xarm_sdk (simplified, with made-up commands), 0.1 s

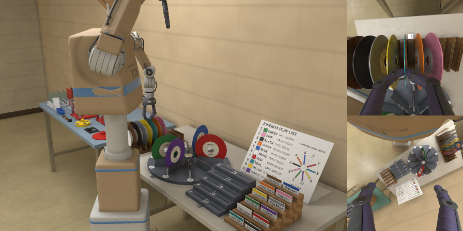R 237 57 790, 14 0 -99, 0 100 0, 126, tips 0 -74 146, 0 74 147. L 111 603 179, -4 -3 -100, 82 58 -5, 0, tips 0 7 145, 0 -6 146. Base. Camera 237 -1470 880, 1 95 -31, 100 -2 -1
right.set_servo_cartesian([236.6, 57.3, 789.7, 179.8, 8.2, -180.0])
right.set_gripper_position(850)
right.move_thumb(0.0, -74.4, 146.1)
right.move_index(0.0, 73.6, 146.7)
left.set_servo_cartesian([111.0, 603.0, 179.4, -177.1, -0.1, 125.2])
left.set_gripper_position(0)
left.move_thumb(0.0, 7.1, 145.0)
left.move_index(0.0, -5.6, 145.9)
base.move(0.0, 0.0, 0.0)

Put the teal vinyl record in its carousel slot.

right.set_servo_cartesian([236.4, 57.0, 789.9, 179.8, 8.2, -180.0])
left.set_servo_cartesian([110.8, 602.9, 189.7, -177.1, -0.2, 125.2])
left.move_thumb(0.0, -7.3, 137.6)
left.move_index(0.0, 16.3, 133.4)
base.move(0.1, -0.1, 0.0)
